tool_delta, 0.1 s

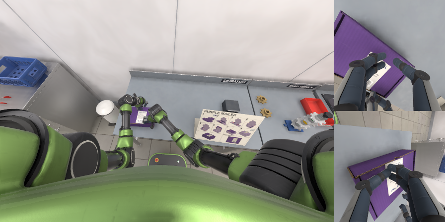R -173 854 325, -68 73 6, -73 -68 6, 0, tips 0 -5 145, 12 4 146, -12 4 147. L -204 834 452, 1 98 18, 86 -9 49, 15, tips 0 16 146, 12 -15 146, -12 -15 147. Base. Camera 962, 0 90 44, 100 0 0

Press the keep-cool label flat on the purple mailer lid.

R500495505t500502499i500499500m500498500 L500500500500500500499t500500500i500500500m500500500 B500500500
